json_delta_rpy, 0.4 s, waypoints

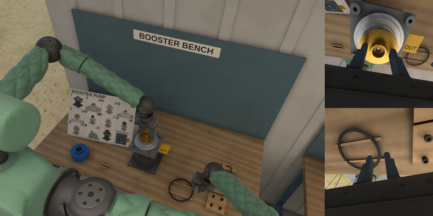R 515 -504 805, 0 26 -97, 0 -97 -26, 24. L 635 -177 972, 0 0 -100, -5 -100 0, 47. Base. Camera -151 -510 1997, 68 22 -70, 34 -94 4

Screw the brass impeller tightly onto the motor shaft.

{"right": {"position": {"x": 0.1, "y": 0.1, "z": -0.1}}, "left": {"position": {"x": 0.2, "y": -0.3, "z": -0.3}, "rotation": {"roll": 0.1, "pitch": 0.1, "yaw": 50.0}}}
